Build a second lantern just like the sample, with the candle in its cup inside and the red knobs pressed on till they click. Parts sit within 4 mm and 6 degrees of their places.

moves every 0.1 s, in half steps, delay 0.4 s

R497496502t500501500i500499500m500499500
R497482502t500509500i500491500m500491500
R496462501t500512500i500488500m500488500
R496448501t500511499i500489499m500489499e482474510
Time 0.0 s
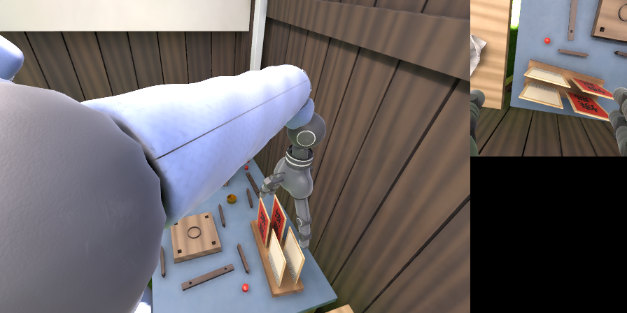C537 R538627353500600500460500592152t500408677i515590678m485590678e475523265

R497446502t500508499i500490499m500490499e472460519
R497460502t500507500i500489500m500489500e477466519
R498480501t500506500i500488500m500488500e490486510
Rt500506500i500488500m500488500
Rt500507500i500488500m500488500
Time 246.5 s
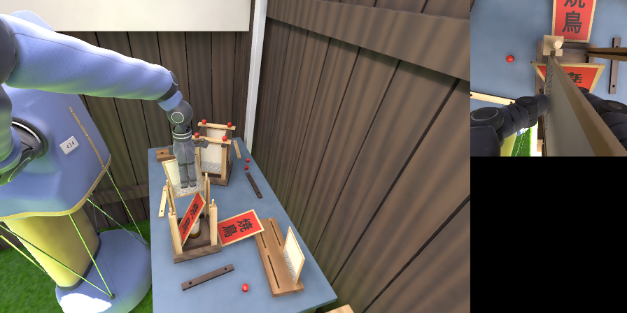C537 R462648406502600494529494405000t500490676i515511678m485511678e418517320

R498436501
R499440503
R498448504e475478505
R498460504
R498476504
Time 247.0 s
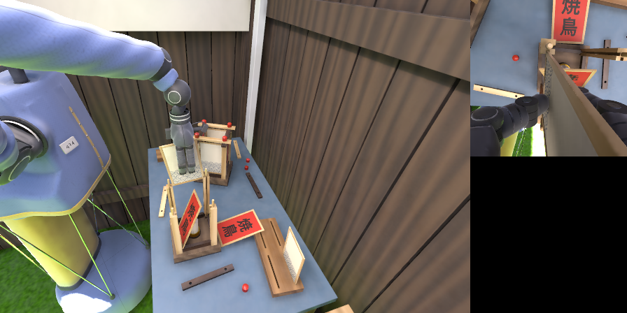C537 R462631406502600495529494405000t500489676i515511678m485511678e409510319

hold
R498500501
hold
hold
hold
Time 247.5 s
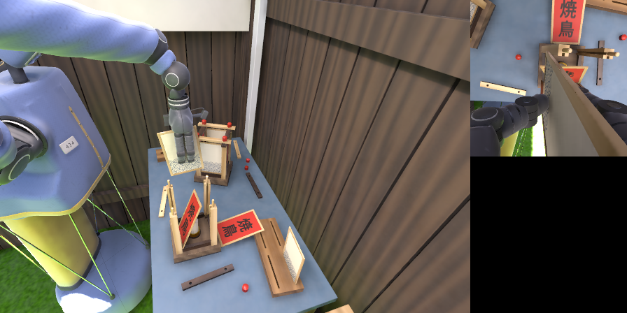C537 R462621406502600495529494405000t500489676i515511678m485511678e403505320

hold
R497498502
hold
hold
R498498504
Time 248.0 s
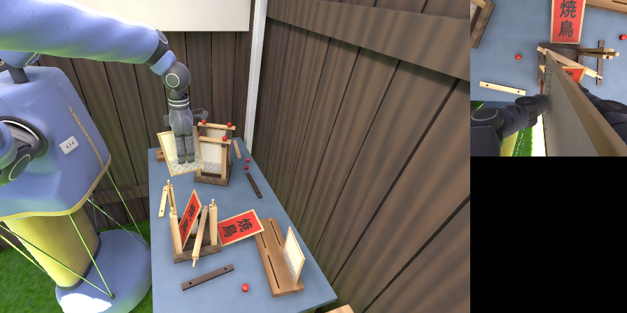C537 R462622406502600495529494405000t500489676i515511678m485511678e403505320

hold
R501492502500502500500
R510478500500506500500
R523474498498514501500
R544486496498526501500
R561506494497534502500
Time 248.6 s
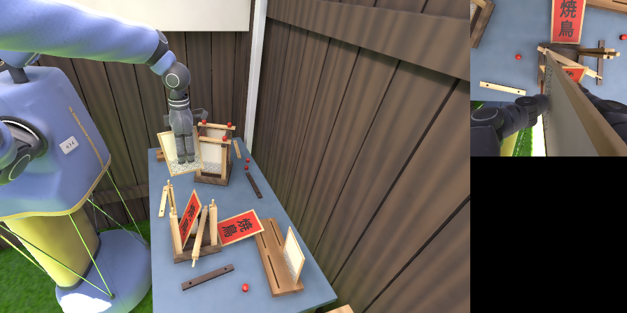C537 R462622406502600495529494405000t500489676i515511678m485511678e403505320

R568522492497536502500e544518525
R566528493498536501500e545522522
R565530492498536501500
R564532490498538501500
R565536492497538499500
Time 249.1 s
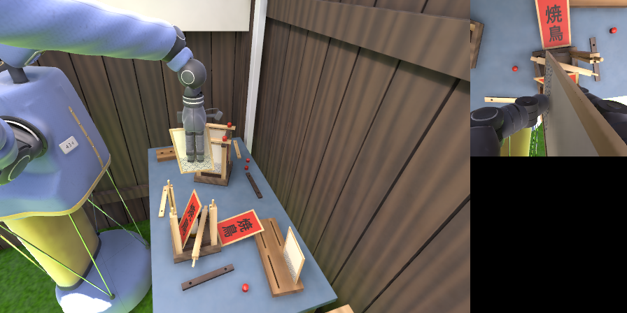C537 R474620405498600493508493401000t500489676i515511678m485511678e407506324

R566540493497536499500
R566542493498536501500
R566542490498538501500e550542519
R566544490500538500500e549544517
R565544492500536500500
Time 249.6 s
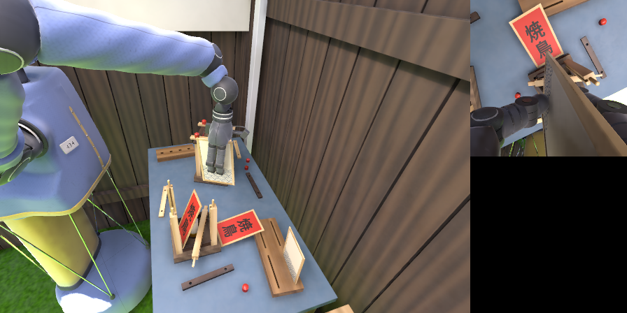C537 R492630402494600493474492404000t500489676i515511678m485511678e421514330

R565546492500536500500
R565548492500536500500
R566550490500536500500
R566552490501538502500
R565554492501538502500
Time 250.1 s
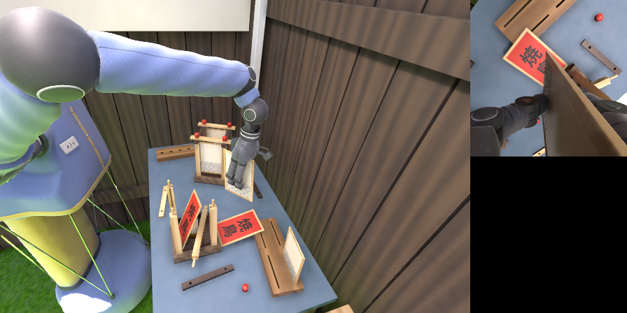C537 R511642399489599496442490419000t500489676i515511678m485511678e434525336

R565556492500536500500
R565560492500536500500
R565564492500536500500
R565570492502536499500
R559574493502534499500e539578521
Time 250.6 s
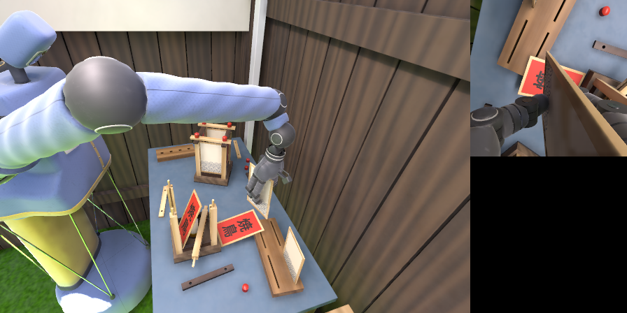C537 R530657396485599501418488444000t500489676i515511678m485511678e447541341

R544574494502526499500e533570519
R528562498501516497500
R510542500
R499522503
R498506504t500508497i500489495
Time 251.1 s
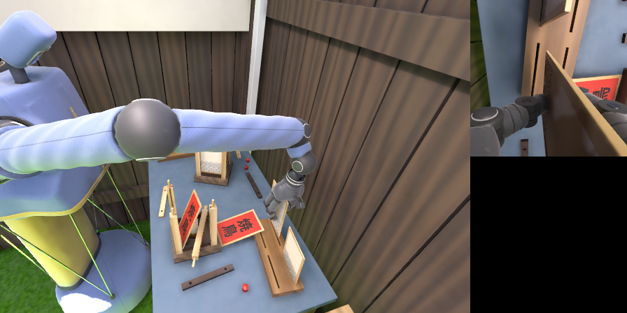C537 R547677394484598507404487474000t500489676i515511678m485511678e458560347

hold
hold
hold
R498498501
R497502499
